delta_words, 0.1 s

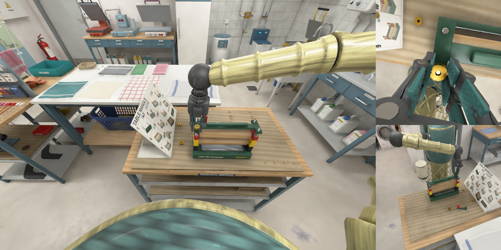R 42 438 431, -1 100 0, 99 1 -15, 22. Base. Camera 685, 0 71 70, 100 0 0

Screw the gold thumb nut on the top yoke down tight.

R right 0 cw 27 close 7 B500500500
